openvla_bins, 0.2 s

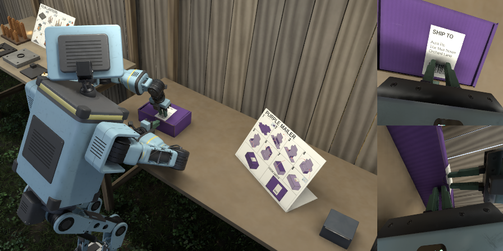R -175 -13 2024, 55 -39 74, 13 -83 -54, 8. L -142 -66 2040, 12 61 78, 83 37 -41, 24. Base. Camera 1324, 4 -78 -62

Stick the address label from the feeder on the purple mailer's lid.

128 128 128 128 128 128 21 127 128 127 128 128 128 55 128 128 128
